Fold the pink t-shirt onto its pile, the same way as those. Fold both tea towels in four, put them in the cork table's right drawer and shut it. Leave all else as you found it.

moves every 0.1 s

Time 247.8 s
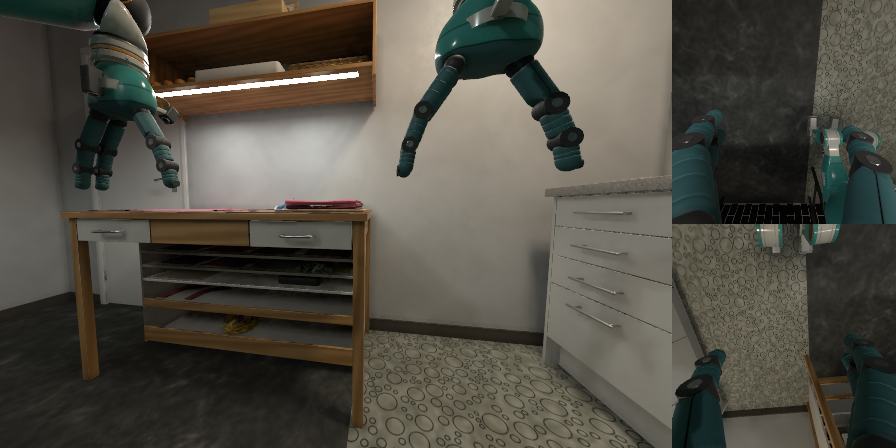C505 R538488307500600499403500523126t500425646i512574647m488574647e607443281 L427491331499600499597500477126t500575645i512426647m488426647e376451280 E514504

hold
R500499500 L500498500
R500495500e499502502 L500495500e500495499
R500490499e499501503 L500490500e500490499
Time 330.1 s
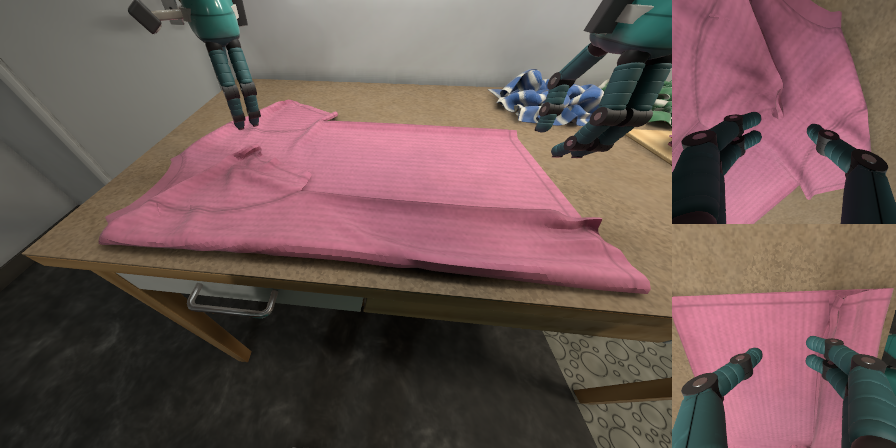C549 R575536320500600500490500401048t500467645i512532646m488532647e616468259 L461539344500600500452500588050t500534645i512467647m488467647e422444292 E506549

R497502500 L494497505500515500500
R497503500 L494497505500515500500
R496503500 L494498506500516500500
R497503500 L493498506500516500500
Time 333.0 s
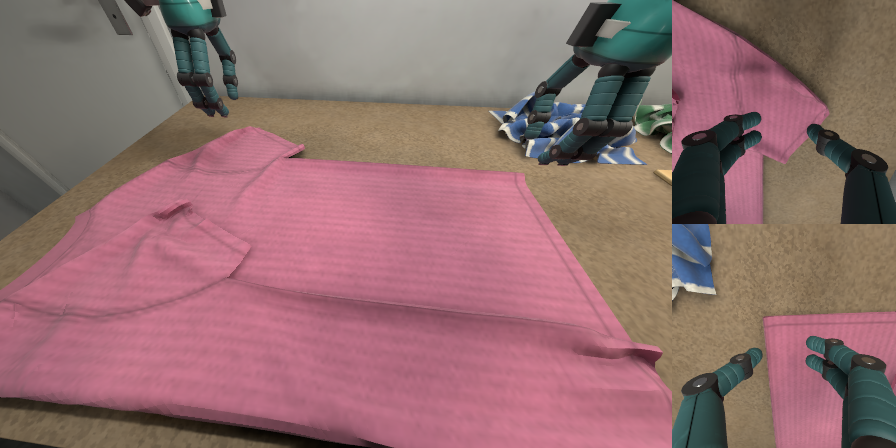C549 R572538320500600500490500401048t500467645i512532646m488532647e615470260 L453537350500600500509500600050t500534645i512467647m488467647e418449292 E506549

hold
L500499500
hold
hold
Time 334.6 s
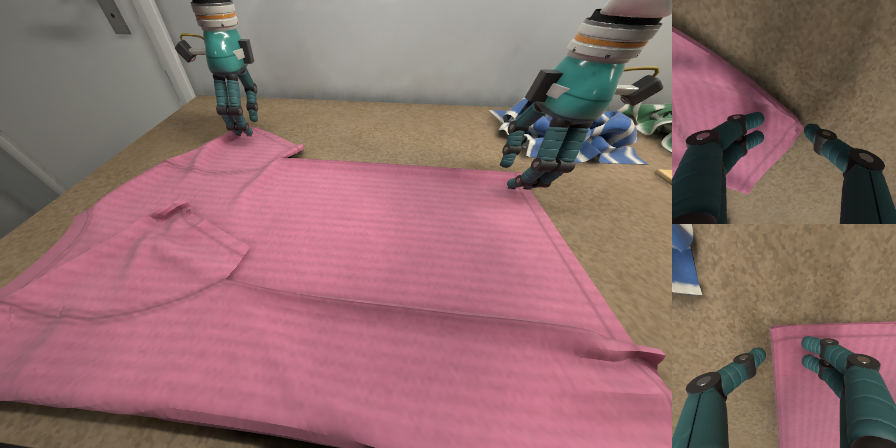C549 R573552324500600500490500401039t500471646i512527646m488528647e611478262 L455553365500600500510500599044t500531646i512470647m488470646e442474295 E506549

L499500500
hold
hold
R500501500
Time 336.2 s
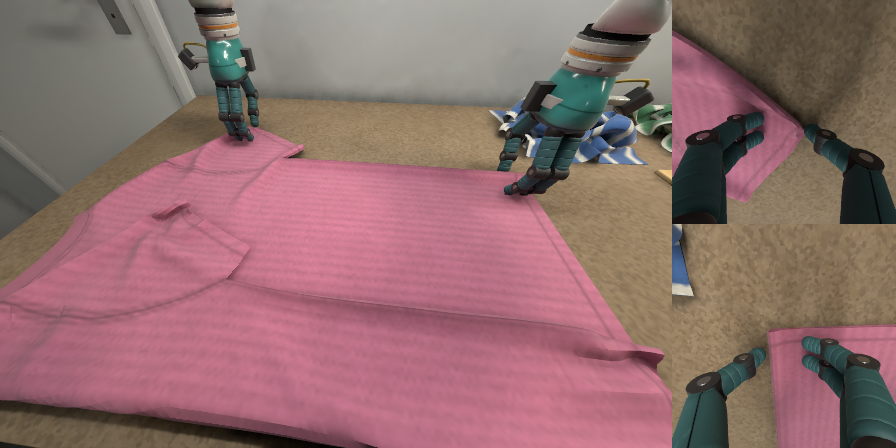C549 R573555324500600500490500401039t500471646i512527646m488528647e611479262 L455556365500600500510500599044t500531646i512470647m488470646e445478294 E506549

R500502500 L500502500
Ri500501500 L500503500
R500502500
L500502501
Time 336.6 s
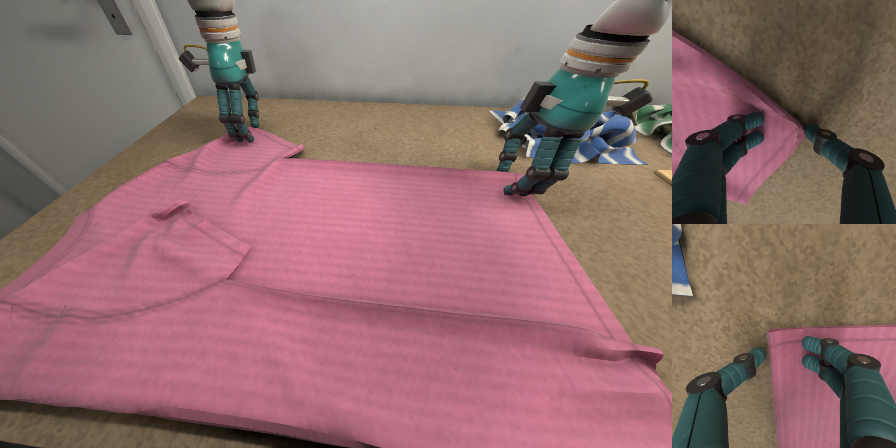C549 R573555324500600500490500401039t500471646i512527646m488528647e611479262 L455557365500600500510500600043t500531646i512471647m488470646e446479294 E506549

hold
Ri500501501 Li500499500
Lm500500501
Ri500502501m500501500 Le504503499
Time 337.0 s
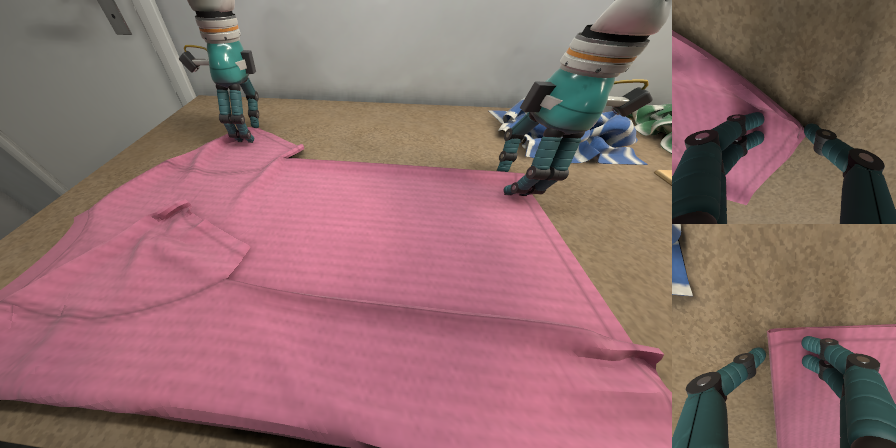C549 R573555324500600499490499401039t500471646i512527647m488528646e611479262 L455557365500600500510500600043t500531646i512471646m488470646e447479293 E506549

hold
Rt500503500i500498500m500498500 Lt500497500i500501501m500502501
Rt500505500i500495500m500496500 Lt500495500i500504500m500505500
Rt500505500 Lt500495500
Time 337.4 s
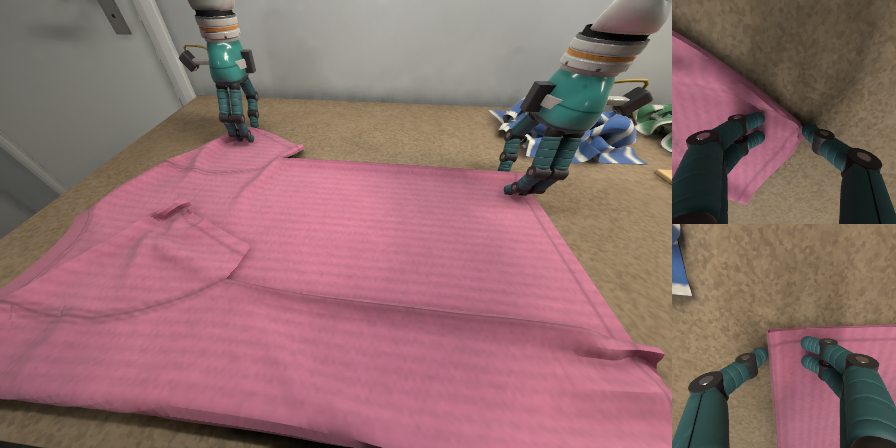C549 R573555324500600499490499401035t500474646i512526647m488527646e611479263 L455556365500600499510501599039t500528646i512472647m488471647e448480293 E506549

Rt500505500i500495500m500496500 L500502501t500495500i500505500m500506500
Rt500505500i500495500m500496500 Lt500495500i500505500
Rt500505500i500495500m500495500 Lt500495500i500505500m500506500
Rt500505500i500495500 Lt500495500i500505500m500506500
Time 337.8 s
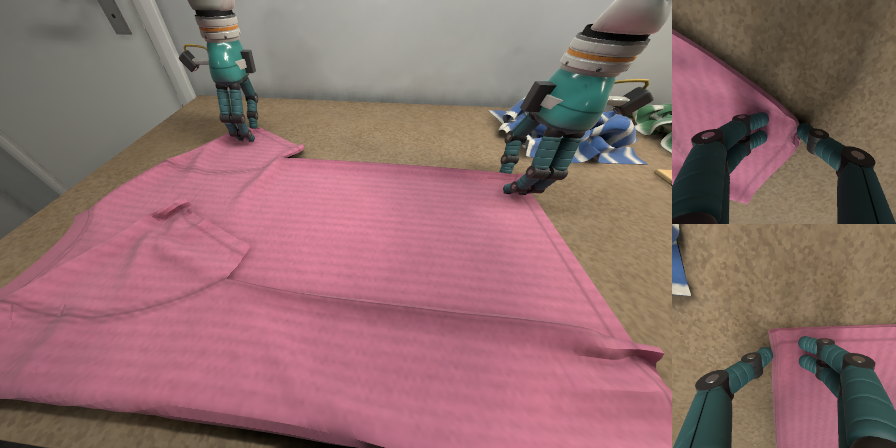C549 R573555324500600499490499401026t500480646i512524647m488524647e611479263 L455556365500600499510501599030t500522646i512476647m488474647e448480293 E506549

Rt500505500i500494500m500495500 Lt500495500i500505500m500506500
Rt500505500m500495500 Lt500495500i500505500m500506500
Rt500505500i500494500m500495500 Lt500495500i500505500m500507499
R500501502t500505500i500499500m500495500 L500502502t500495500i500505500m500507499
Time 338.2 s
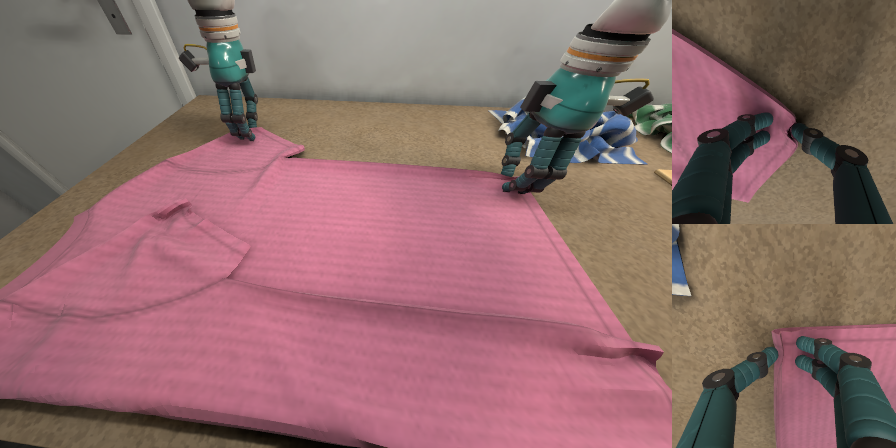C549 R573555324500600499490499401017t500486646i512521647m488520647e611479263 L455556365500600499510501599020t500516646i512481647m488478647e448480293 E506549

Rt500505500m500495500 Lt500495500i500505500m500507499
R500502502t500505500i500500499m500494500 Lt500495500i500506500
Rt500505500m500494500 Lt500495500i500506500m500506500
Rt500505500m500494500 Lt500495500i500506500m500505500
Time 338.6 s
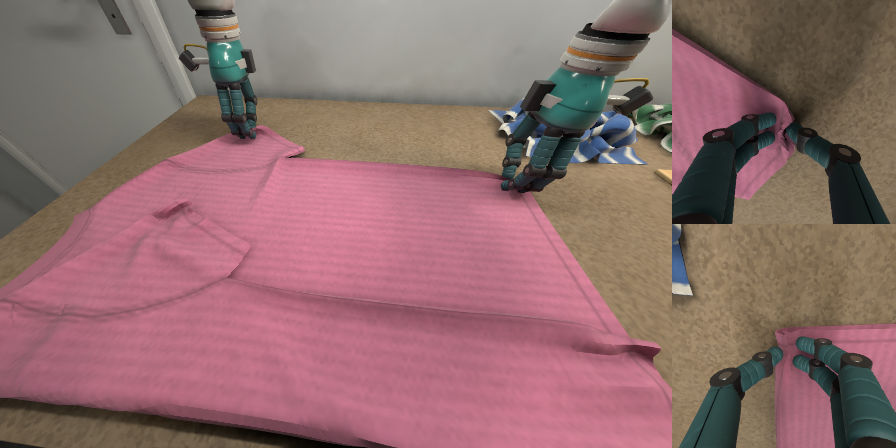C549 R573555324500600499490499401011t500491646i512521646m488517647e611479263 L455556365500600499510501600010t500511646i512484647m488484647e448480293 E506549

Rt500506500m500499499 Lt500495500i500507499m500505500
Rt500506499 Lt500495500i500507499m500506500
Rm500497499 Lt500495500i500507499m500506500
Rt500505497i500496499m500492498 Lt500494500i500502500m500506500
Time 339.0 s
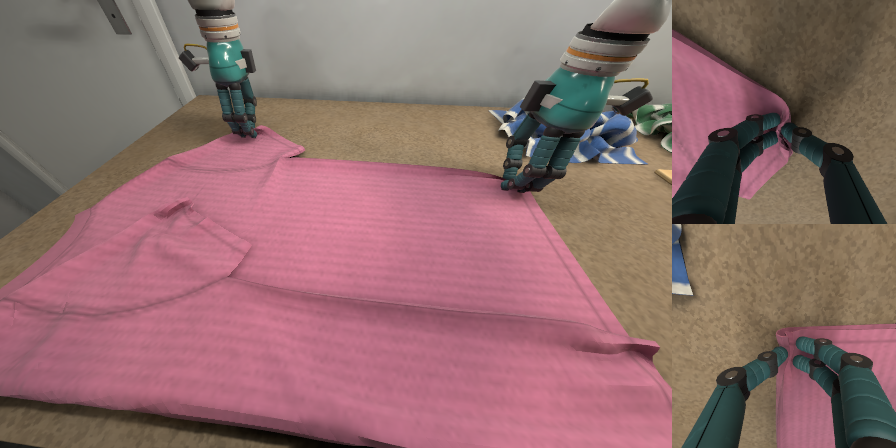C549 R573555324500600500490500401006t500496646i512521646m488517647e611479263 L455556365500600500510500600000t500505646i512489647m488488647e448480293 E506549

Rt500510494i500491497m500487496 Li500500499m500507499
Rt500515491i500487496m500483494 Lt500498499i500502499m500502499
R500502500 Lt500493496i500507498m500507497
R500502500t500511494 Lt500487493i500512496m500512495
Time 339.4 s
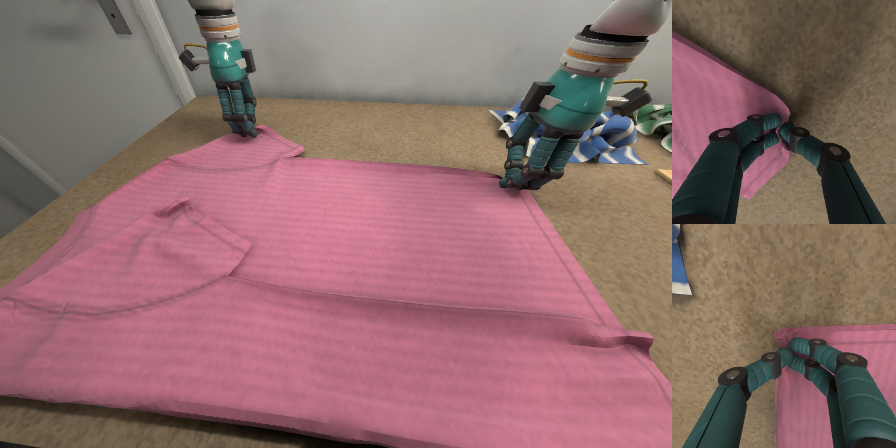C549 R573556324500600500490500401000t500501643i512514645m488511646e611479262 L455556365500600500510500599000t500503646i512490647m488489647e448480293 E506549

Lt500482490i500516494m500516493
Ri500493498 Li500515494
hold
R501503500 L500502500
Rt500511494
L500503500
hold
R500502500i500492497
hold
hold
hold
hold
hold
L500502500
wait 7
L500503500
hold
hold
R500503501
hold
hold
hold
R501501500501500499500 L499499500e478487504
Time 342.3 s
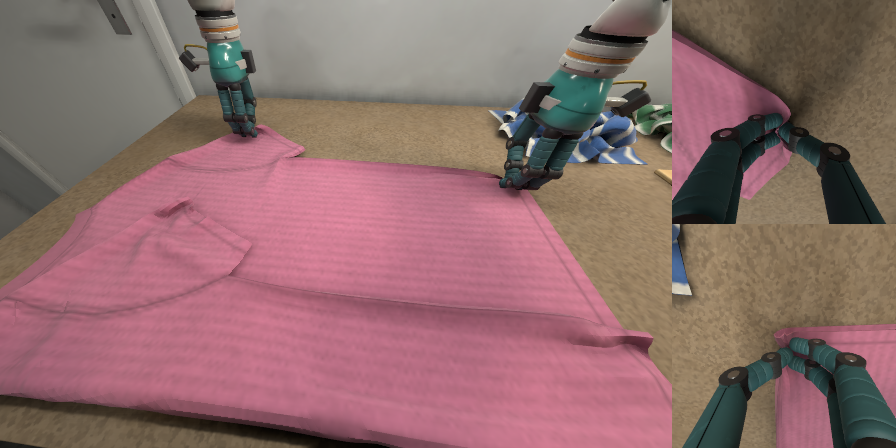C549 R573556324500600500490500401000t500501643i512514645m488511646e611480263 L455556365500600500510500600000t500503646i512490647m488490647e448480293 E506549

R501499500 L500492499502500500500e461475506
R500497500501500499500 L500487499e465475504
R500496500502500500500 L500483498503500499500e474476501
R501496498502500500500m500488495 L500484495503500499500e475477500
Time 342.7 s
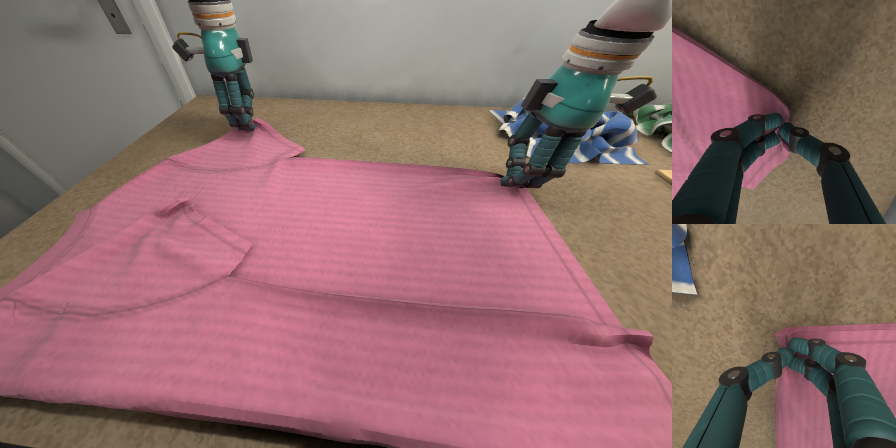C549 R573555324500600502490502401000t500501643i512514645m488511646e612479262 L455552364500600503510497599000t500503646i512490647m488490647e434470295 E506549

R501492499503500500500 L500478495503500499500e476474498
R499494498503500499500 L499481492502500500500e479478498
R499494497503500499500 L499482491502500500500
R500493497504500500500 L499481491502500500500
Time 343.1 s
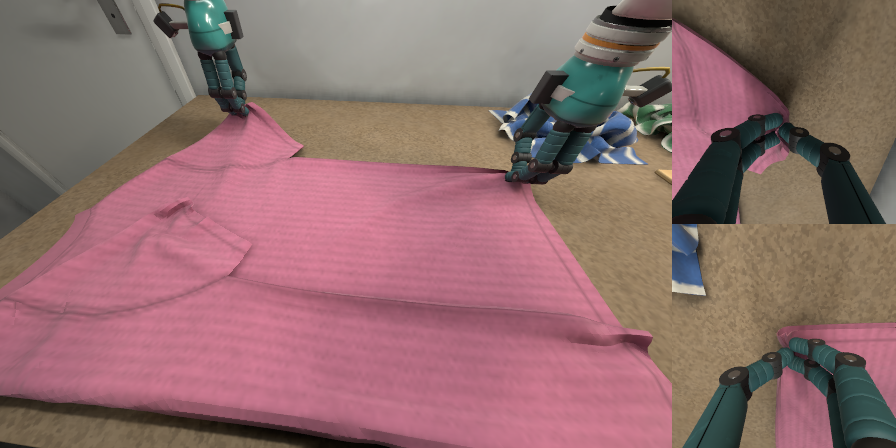C549 R573551323501600506490507401000t500502642i512514645m488510645e614477260 L454543362501600507510493599000t500503646i512490647m488490647e424459294 E506549

R500494496504499500500 L499482489502500500500
R500494495503500500500 L499483488502500499500
R499494495503500500500 L498483487502500499500
R499494495504500500500 L498484485
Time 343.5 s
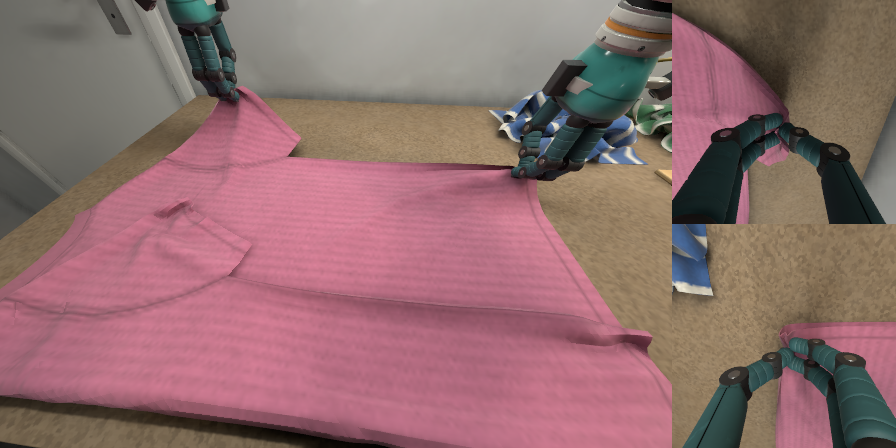C549 R572548321501599512490512401000t500502642i512513645m488510645e617475257 L454535356501599511510489599000t500503646i512490647m488490647e416450291 E506549

R500495496503500500500 L499488488501500500500
R500498498 L500494494
hold
hold
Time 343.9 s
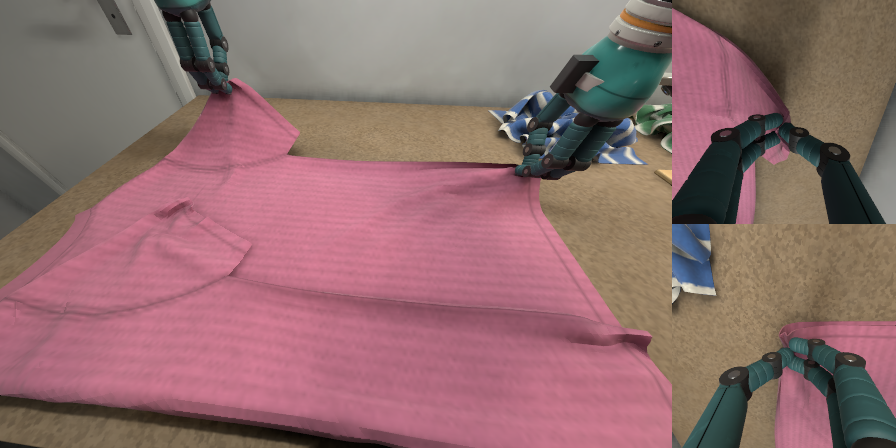C549 R572547320501599515490515402000t500502642i512513645m488510645e619475256 L454531353501599512510488599000t500503646i512490647m488490647e412446289 E506549

hold
hold
hold
hold
R500498496503500499500 L498492491500501499500
